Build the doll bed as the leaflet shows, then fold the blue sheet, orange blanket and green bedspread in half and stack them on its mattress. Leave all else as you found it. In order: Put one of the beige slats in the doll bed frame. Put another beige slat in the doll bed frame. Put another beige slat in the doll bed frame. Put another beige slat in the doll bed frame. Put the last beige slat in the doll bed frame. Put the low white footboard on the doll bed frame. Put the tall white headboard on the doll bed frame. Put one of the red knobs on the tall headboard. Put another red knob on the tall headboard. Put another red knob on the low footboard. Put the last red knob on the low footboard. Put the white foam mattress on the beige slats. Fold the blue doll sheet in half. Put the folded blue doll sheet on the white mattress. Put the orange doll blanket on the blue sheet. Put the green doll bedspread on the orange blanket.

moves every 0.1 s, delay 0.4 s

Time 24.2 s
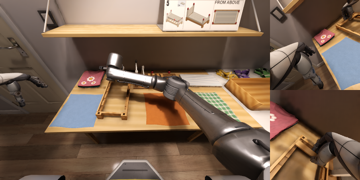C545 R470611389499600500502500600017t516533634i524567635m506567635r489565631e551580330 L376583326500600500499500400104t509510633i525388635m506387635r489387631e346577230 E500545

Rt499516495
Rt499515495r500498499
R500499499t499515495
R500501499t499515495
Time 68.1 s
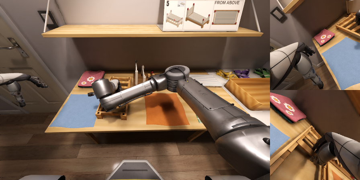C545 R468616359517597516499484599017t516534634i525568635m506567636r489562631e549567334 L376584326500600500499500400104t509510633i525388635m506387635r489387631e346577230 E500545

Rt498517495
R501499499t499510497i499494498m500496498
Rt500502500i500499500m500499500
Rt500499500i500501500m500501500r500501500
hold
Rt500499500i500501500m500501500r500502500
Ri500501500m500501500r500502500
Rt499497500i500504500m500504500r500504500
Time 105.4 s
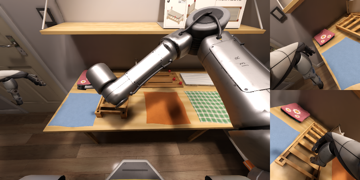C545 R469599333499600494502506600022t515532634i525569636m506570635r489570632e552520331 L376580326500600500499500400104t509510633i525388635m506387635r489387631e345575231 E500545

R502496499495488499500e513515504
R503495500494485499500e519520505
R505494501493483499500e522522505
R507493503494480500500e525524504
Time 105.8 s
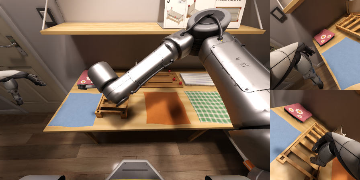C545 R469599332501600490494510599022t515532634i525570636m506570635r489570632e555522332 L376581326500600500499500400104t509510633i525388635m506387635r489387631e345575231 E500545

R509491505495478501500e528527503
R512490509496476502500e531529501
R515490513498475503500e533531499
R520490516501474504500e533532496
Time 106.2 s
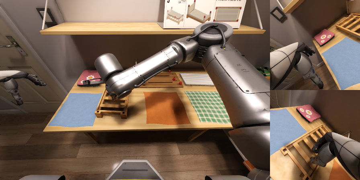C545 R471596333506598482468519593022t515532634i525570636m506570635r489570632e565531333 L376580326500600500499500400104t509510633i525388635m506387635r489387631e345575231 E500545

R523490519503474505500e536533494
R527490523506474505500e537533490
R531492525509475505500e536533488
R534495526511476505500e534531486
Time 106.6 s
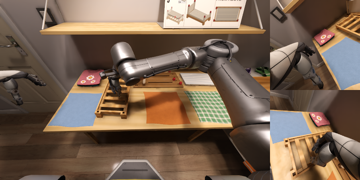C545 R477591338509598482435520574022t515532634i525570636m506570635r489570632e579543333 L376580326500600500499500400104t509510633i525388635m506387635r489387631e345575231 E500545

R536495527513478504500e533529484
R538495527514480504500e532525482
R539497526515481503500e529525481
R539498525516483502500e526521481
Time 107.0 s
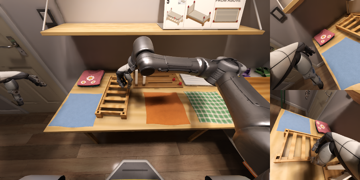C545 R490589350506600497411506545022t515532634i525570636m506570635r489570632e595558327 L376581326500600500499500400104t509510633i525388635m506387635r489387631e345575231 E500545

R537498522516486501500e525516481
R535498519515488500500e520515483
R531498516514490499500e518513484
R528498514512493499500e515509486
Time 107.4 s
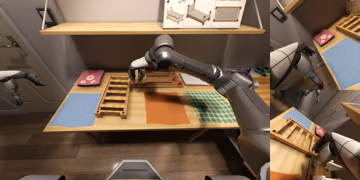C545 R506587363498598521402494518022t515532634i525570636m506570635r489570632e608568319 L375580326500600500499500400104t509510633i525388635m506387635r489387631e345575231 E500545

R523498510510494499500e511508489
R517499507507496499500e507507492
R511500504505498499500
R505499502
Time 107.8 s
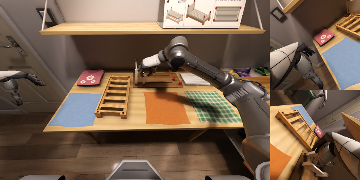C545 R520586372494591540400492502022t515532634i525570636m506570635r489570632e617573311 L375580326500600500499500400104t509510633i525388635m506387635r489387631e345575231 E500545

R502499499
R501499499
hold
R501500499500499500500
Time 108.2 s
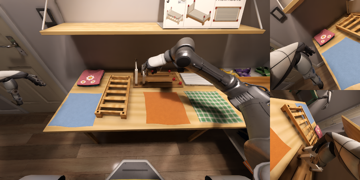C545 R525586374493588547400494497022t515532634i525570636m506570635r489570632e619575308 L375580326500600500499500400104t509510633i525388635m506387635r489387631e345575231 E500545

R500500501
R499500506
R497502512
R495503517
R495504521
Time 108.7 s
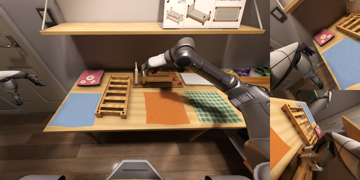C545 R525586374493588547400494496022t515532634i525570636m506570635r489570632e619575309 L375580326500600500499500400104t509510633i525388635m506387635r489387631e345575231 E500545

R494505523
R494506523
R495506520
R496507517
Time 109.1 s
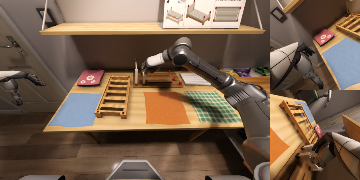C545 R523587381493588546400494496022t515532634i525570636m506570635r489570632e615575312 L375580326500600500499500400104t509510633i525388635m506387635r489387631e345575231 E500545

R495509513
R496510511
R497510509
R498510508
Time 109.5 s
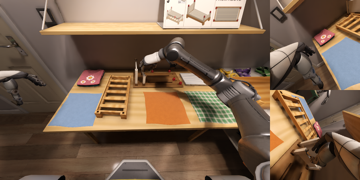C545 R520591391493588546400494496022t515532634i525570636m506570635r489570632e609576316 L375580326500600500499500400104t509510633i525388635m506387635r489387631e345575231 E500545

R499510506
R499511505
R500511504
R501509502
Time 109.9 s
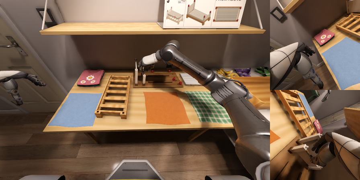C545 R518596396493588546400494496022t515532634i525570636m506570635r489570632e605578318 L375580326500600500499500400104t509510633i525388635m506387635r489387631e345575231 E500545

R501506501
R500503501
hold
hold
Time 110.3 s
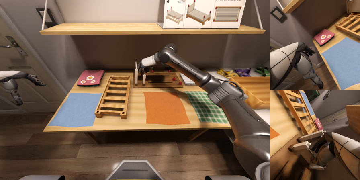C545 R518601399493588547400494496022t515532634i525570636m506570635r489570632e604580318 L375580326500600500499500400104t509510633i525388635m506387635r489387631e345575231 E500545

hold
R501500499
R501502500
R501504502
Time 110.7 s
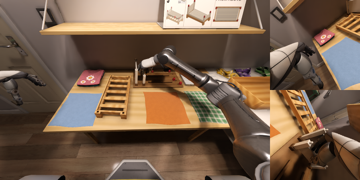C545 R517602399493588547400494496022t515532634i525570636m506570635r489570632e603581318 L375580326500600500499500400104t509510633i525388635m506387635r489387631e345575231 E500545

R501504502
R501504502
R501504502
R501504501
R501504501
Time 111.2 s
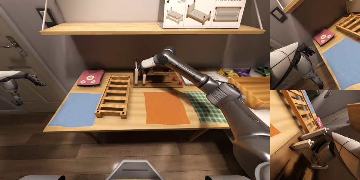C545 R517604400493588547400494496022t515532634i525570636m506570635r489570632e603582318 L375580326500600500499500400104t509510633i525388635m506387635r489387631e345575231 E500545

R501504502
R501504502
R500503501
hold
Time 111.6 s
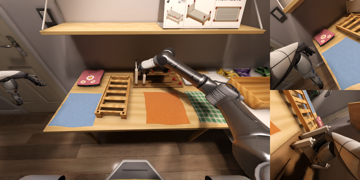C545 R518606401493588547400494496022t515532634i525570636m506570635r489570632e602583318 L375580326500600500499500400104t509510633i525388635m506387635r489387631e345575231 E500545

hold
hold
Rt500502501i500496500m500497500r500496500
Rt501504501i500494500m500495500r500494500
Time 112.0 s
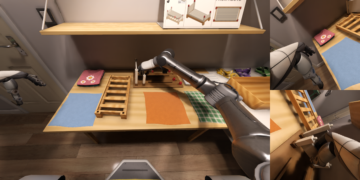C545 R517608402493588547400494496022t515532634i525570636m506570635r489570632e602583318 L375580326500600500499500400104t509510633i525388635m506387635r489387631e345575231 E500545

Rt501504500i500494500m500495500
Rt501506500i500494500m500495500r500494500
Rt501506500i500494500m500495500r500494500
Rt501505500i500494500m500495500r500494500
Rt501506500i500493500m500494500r500494500
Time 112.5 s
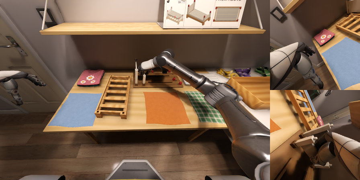C545 R517608402493588547400494496014t516535635i525564636m506565636r489565632e602583318 L375580326500600500499500400104t509510633i525388635m506387635r489387631e345575231 E500545

Rt500501499i500499499m500494499r500499499
Rt501508498i499494498m500499499r500498499
Rt503522491i498488494m500497497r500496498
Rt504535485i496482492m500494496
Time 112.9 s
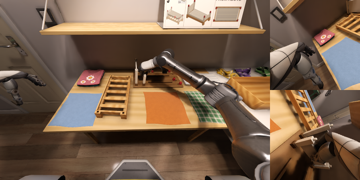C545 R517607402493588547400494496005t516538635i525559637m506560636r489559632e602583318 L375580326500600500499500400104t509510633i525388635m506387635r489387631e345575231 E500545

R501499499t505538482i495479490m500491495r500495498
Rt505536482r500494498
Rt504535482r500494497
Rt504535483
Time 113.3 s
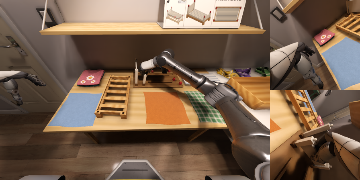C545 R517608402493588547400494496003t517540635i525558636m506559635r489558632e602583318 L375580326500600500499500400104t509510633i525388635m506387635r489387631e345575231 E500545

Rt504535483
Rt504535483
R501498499t505536483
R501496499t505536483
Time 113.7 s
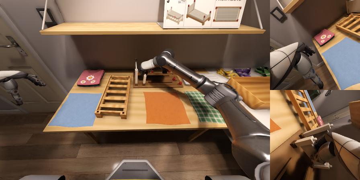C545 R517608402493588547400494496002t517540634i527558636m507559635r489558631e602583318 L375580326500600500499500400104t509510633i525388635m506387635r489387631e345575231 E500545

R501494499t505536483
R501493499t505536483
R501493499t505536483
R501493499t505536483
R502493499t505536483i493479490
R502493499t505536483
